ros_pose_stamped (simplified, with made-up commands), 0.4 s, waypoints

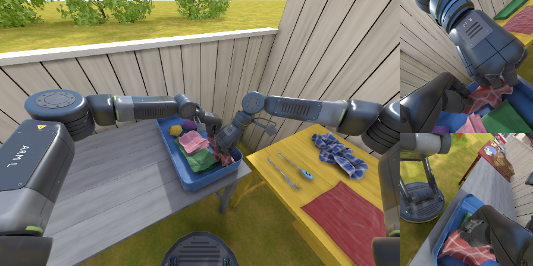R 423 -115 937, 5 -12 -99, -40 91 -13, 0, tips 15 37 125, 22 51 126, 5 50 125, -13 48 122, -28 49 109. L 526 -67 937, 5 -11 -99, -40 91 -12, 0, tips 17 -38 125, 22 -52 126, 3 -51 125, -13 -48 122, -28 -49 109. Base. Head 0 43. Camera 97 -1 1384, 70 0 -71, 0 -100 0
right_pose: {position: {x: 0.4234, y: -0.1149, z: 0.9373}, orientation: {x: -0.207, y: 0.976, z: -0.065, w: 0.013}}
right_gripper: {position: 0.0000}
right_thumb: {thumb_x: 0.0148, thumb_y: 0.0372, thumb_z: 0.1251}
right_index: {index_x: 0.0221, index_y: 0.0505, index_z: 0.1258}
right_middle: {middle_x: 0.0051, middle_y: 0.0501, middle_z: 0.1252}
right_ring: {ring_x: -0.0128, ring_y: 0.0481, ring_z: 0.1219}
right_little: {little_x: -0.0276, little_y: 0.0492, little_z: 0.1092}
left_pose: {position: {x: 0.5264, y: -0.0667, z: 0.9370}, orientation: {x: -0.206, y: 0.977, z: -0.057, w: 0.014}}
left_gripper: {position: 0.0000}
left_thumb: {thumb_x: 0.0165, thumb_y: -0.0379, thumb_z: 0.1253}
left_index: {index_x: 0.0223, index_y: -0.0520, index_z: 0.1262}
left_middle: {middle_x: 0.0032, middle_y: -0.0514, middle_z: 0.1254}
left_ring: {ring_x: -0.0128, ring_y: -0.0479, ring_z: 0.1221}
left_little: {little_x: -0.0278, little_y: -0.0491, little_z: 0.1093}
base: {forward: 0.0000, left: 0.0000, turn_left: 0.000}
head: {pan: 0.000, tilt: 0.750}

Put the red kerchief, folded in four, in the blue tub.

right_pose: {position: {x: 0.3990, y: -0.0370, z: 0.9054}, orientation: {x: -0.207, y: 0.976, z: -0.072, w: 0.015}}
right_thumb: {thumb_x: 0.0200, thumb_y: 0.0759, thumb_z: 0.1051}
right_index: {index_x: 0.0191, index_y: 0.0305, index_z: 0.1165}
right_middle: {middle_x: 0.0050, middle_y: 0.0399, middle_z: 0.1198}
right_ring: {ring_x: -0.0122, ring_y: 0.0465, ring_z: 0.1217}
right_little: {little_x: -0.0275, little_y: 0.0492, little_z: 0.1092}
left_pose: {position: {x: 0.5020, y: 0.0114, z: 0.9047}, orientation: {x: -0.205, y: 0.976, z: -0.064, w: 0.017}}
left_thumb: {thumb_x: 0.0202, thumb_y: -0.0767, thumb_z: 0.1053}
left_index: {index_x: 0.0181, index_y: -0.0285, index_z: 0.1153}
left_middle: {middle_x: 0.0053, middle_y: -0.0407, middle_z: 0.1200}
left_ring: {ring_x: -0.0125, ring_y: -0.0476, ring_z: 0.1216}
left_little: {little_x: -0.0278, little_y: -0.0493, little_z: 0.1092}
base: {forward: 0.0000, left: -0.0001, turn_left: 0.000}
